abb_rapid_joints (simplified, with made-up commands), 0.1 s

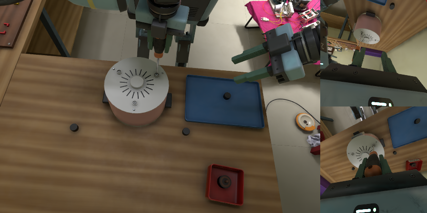R joints 127 19 -84 117 -73 94 -73, 347 -28 285, 0 0 -100, 14 99 0, 33. L joints 112 63 -73 117 123 -68 -37, 425 166 323, 1 -71 -71, 100 1 1, 46. Torso joints 442. Base. Camera 718 -32 730, -40 4 -92, -7 100 7
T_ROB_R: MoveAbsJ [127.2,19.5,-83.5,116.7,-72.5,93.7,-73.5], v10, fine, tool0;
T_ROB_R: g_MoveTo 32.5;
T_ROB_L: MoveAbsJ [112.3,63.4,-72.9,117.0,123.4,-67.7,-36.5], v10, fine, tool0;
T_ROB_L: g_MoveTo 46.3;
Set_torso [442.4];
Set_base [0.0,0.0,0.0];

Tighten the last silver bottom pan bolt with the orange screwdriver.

T_ROB_R: MoveAbsJ [129.2,19.9,-86.5,117.2,-71.6,90.9,-46.1], v150, fine, tool0;
T_ROB_R: g_MoveTo 0.0;
T_ROB_L: MoveAbsJ [112.0,63.4,-73.0,116.9,123.3,-67.6,-36.7], v20, fine, tool0;
Set_torso [443.8];
Set_base [0.0,-0.2,0.0];
